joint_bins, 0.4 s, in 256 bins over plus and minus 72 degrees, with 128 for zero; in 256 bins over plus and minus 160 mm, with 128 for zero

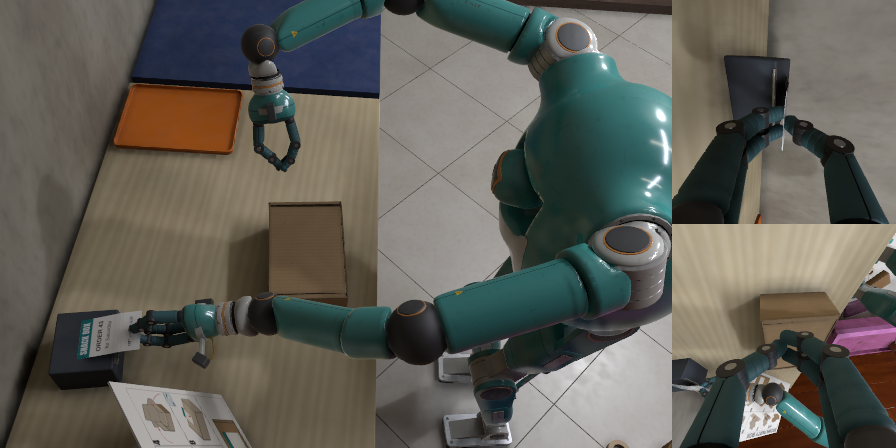R joints 108 49 -93 60 -44 77 19, 585 -116 170, -16 45 -88, -98 -13 11, 0, tips 0 -5 145, 12 4 146, -12 4 146. L joints 91 38 -105 53 -10 -38 -49, 822 223 97, 98 5 -20, 20 4 98, 0, tips 0 7 145, 12 -6 146, -12 -6 146. Torso joints 452. Base. Camera 520 757 1171, -4 -59 -81, -100 0 4

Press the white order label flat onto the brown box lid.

128 128 128 128 128 128 128 1 128 128 128 128 128 128 128 128 128 137 149 128 174 137 105 117 0 128 128 128 128 128 128 128 128 128 128 128 128 128
